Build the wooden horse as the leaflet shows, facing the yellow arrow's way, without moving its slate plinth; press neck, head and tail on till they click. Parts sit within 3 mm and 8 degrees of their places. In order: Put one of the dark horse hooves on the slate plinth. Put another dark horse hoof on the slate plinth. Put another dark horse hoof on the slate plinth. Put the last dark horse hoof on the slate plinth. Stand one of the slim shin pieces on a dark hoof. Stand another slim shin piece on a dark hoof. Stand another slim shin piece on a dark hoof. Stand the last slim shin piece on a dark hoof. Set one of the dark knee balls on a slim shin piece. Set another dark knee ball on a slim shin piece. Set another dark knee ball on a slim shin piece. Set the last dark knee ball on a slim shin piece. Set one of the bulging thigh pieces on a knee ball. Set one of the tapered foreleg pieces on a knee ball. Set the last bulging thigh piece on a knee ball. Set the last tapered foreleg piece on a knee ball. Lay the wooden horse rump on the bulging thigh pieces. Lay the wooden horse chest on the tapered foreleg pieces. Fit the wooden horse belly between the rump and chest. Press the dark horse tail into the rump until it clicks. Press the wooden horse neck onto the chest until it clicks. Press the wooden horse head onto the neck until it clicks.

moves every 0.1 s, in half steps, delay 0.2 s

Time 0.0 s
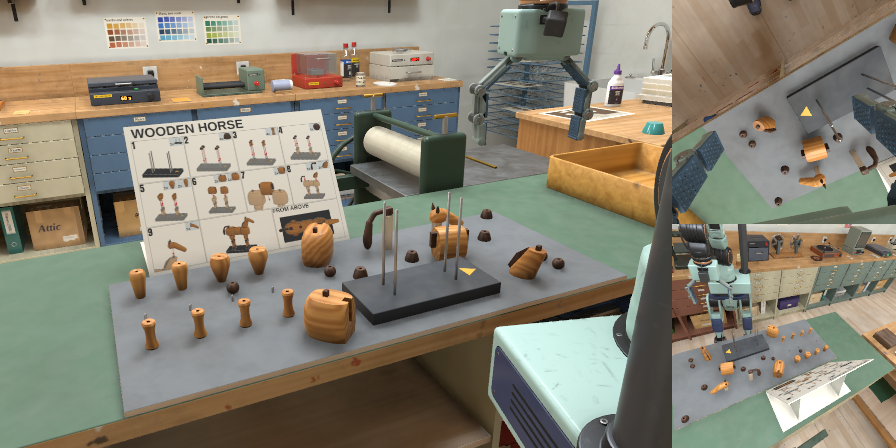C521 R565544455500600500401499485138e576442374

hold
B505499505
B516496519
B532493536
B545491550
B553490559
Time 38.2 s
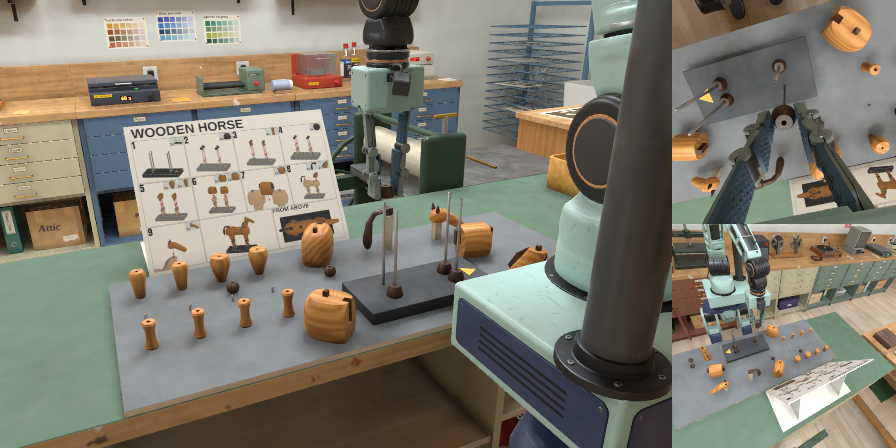C521 R515563467500600499409500459027e562444412

R500516500
R500520500500500502500
R500526500
R500538500
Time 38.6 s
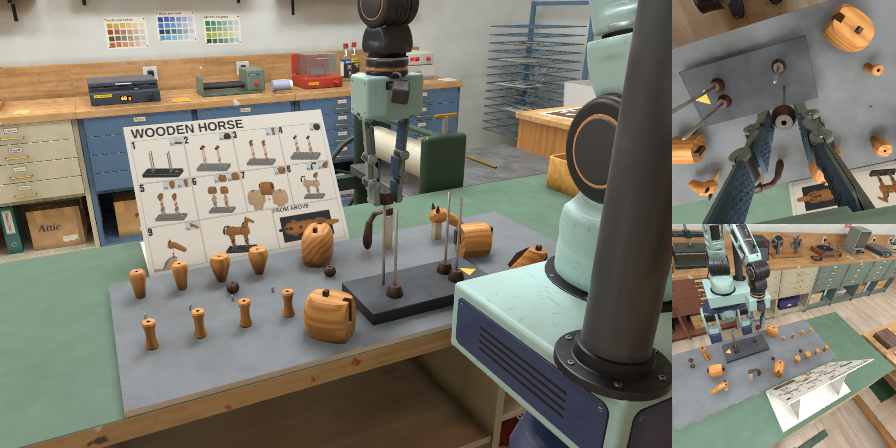C521 R514566467500600499409499459027e561444414

R500548500
R500558500
R500564498
R498564500
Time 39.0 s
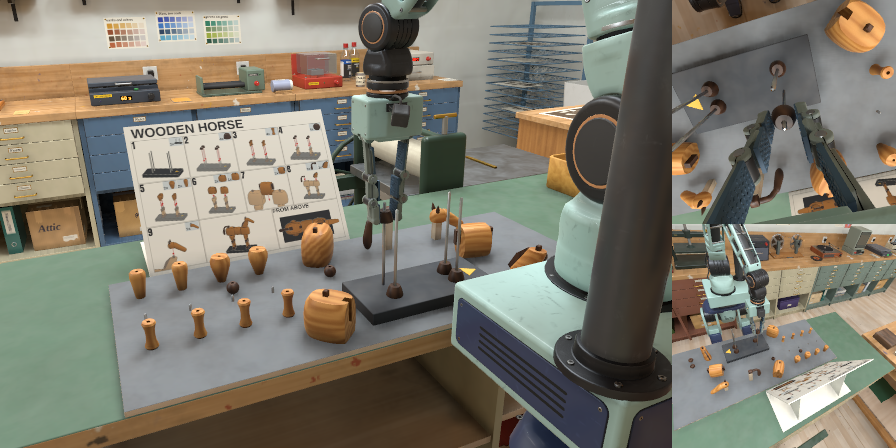C521 R514577467499600499409499459027e559447421

R500564500e483524545
R500556500e485522539
R500548500500500500500e485522535
R498540502488500495500
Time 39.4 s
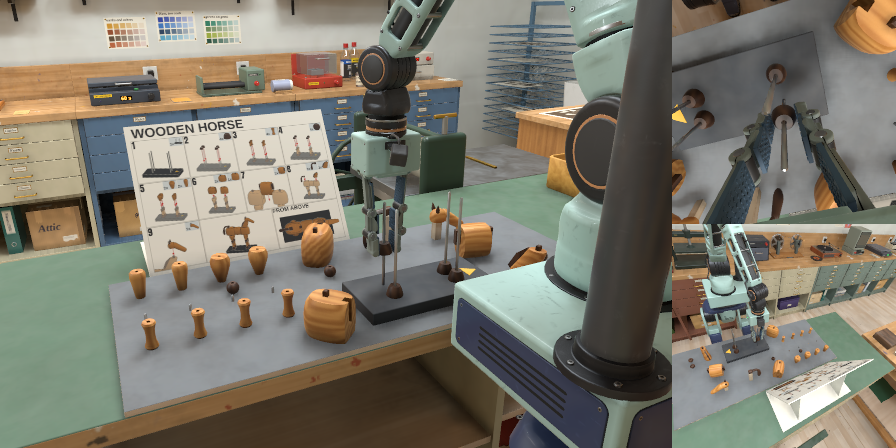C521 R514590467500600499409499459028e555451429

R496532504475500490500
R496526506469500486500
R496524506471500486500
R498522504481500491500
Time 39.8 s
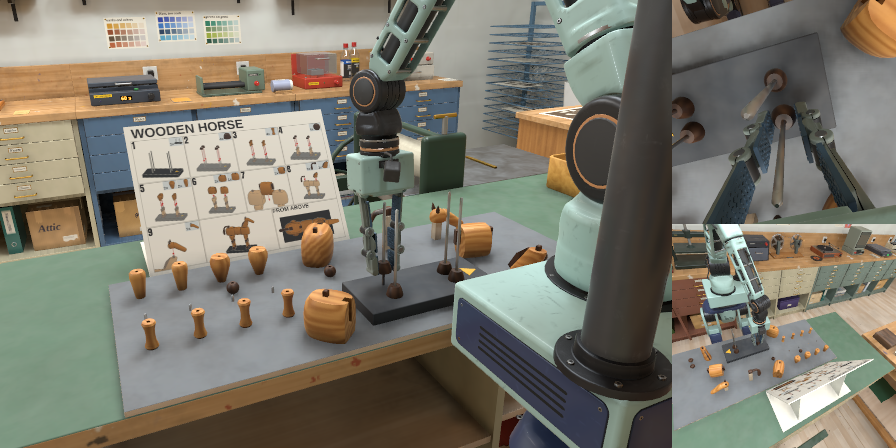C521 R514598468507598483409499459028e551461443

R500520502
R500514500
R500506500
hold
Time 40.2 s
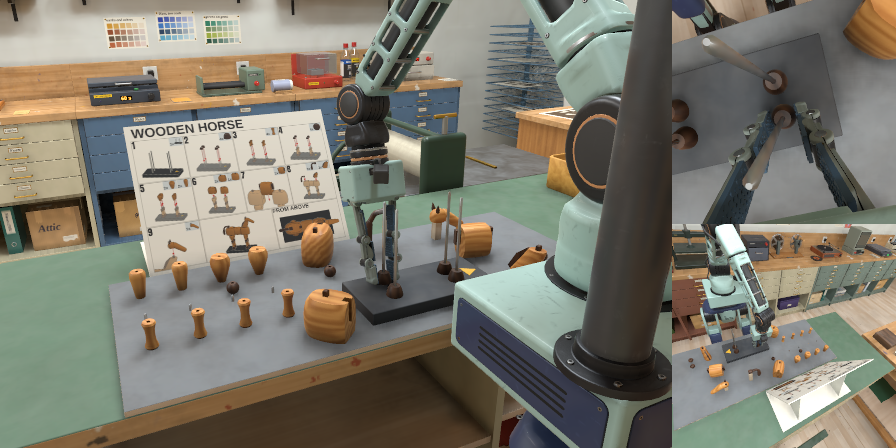C521 R514602468510596475409499459027e549466449

hold
hold
R500500500500500500512
hold
hold
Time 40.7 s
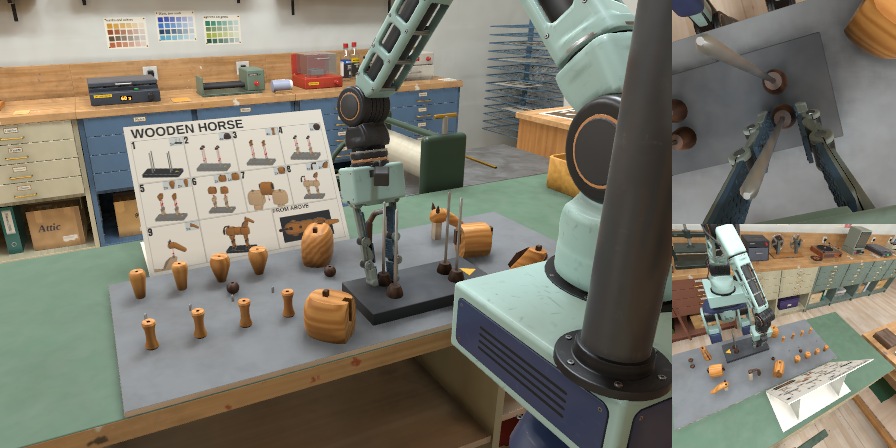C521 R514603468510596475409499459028e549467449

hold
R500486500
R500462500
R500434500
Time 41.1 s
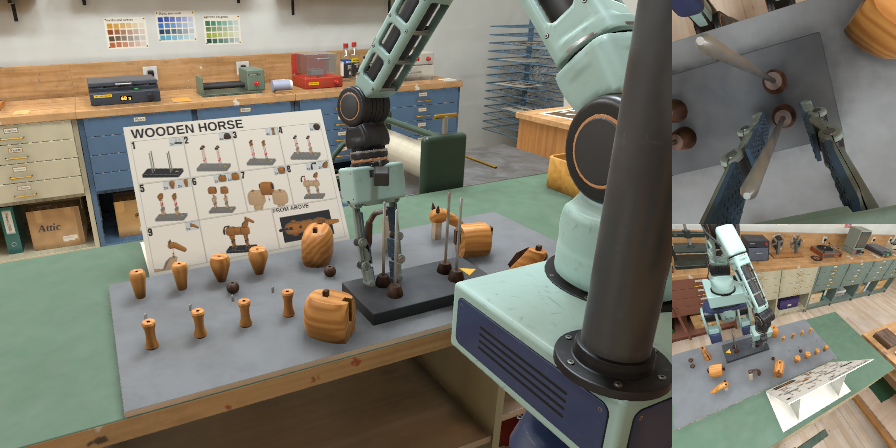C521 R514602468510596475409499459040e549467449

R500412500
R500400500
R500396500
R500398498500500500500
